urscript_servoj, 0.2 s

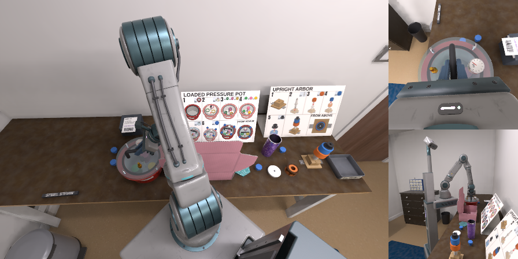R joints 23 32 -7 138 89 49 15, 457 -36 170, 43 56 -71, 79 -61 -1, 16. Torso joints 592. Base. Head -47 50. Camera -7 94 822, 43 -47 -77, -73 -68 1
servoj([0.3946, 0.5532, -0.1281, 2.4093, 1.5555, 0.8466, 0.2543])
rq_move(218)
set_torso([0.592])
set_base([0.000, 0.000, 0.0000])
set_head([-0.8192, 0.8732])

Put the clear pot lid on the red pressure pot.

servoj([0.3935, 0.5536, -0.1273, 2.4110, 1.5580, 0.8452, 0.2530])
rq_move(154)
set_base([0.000, 0.000, 0.0002])
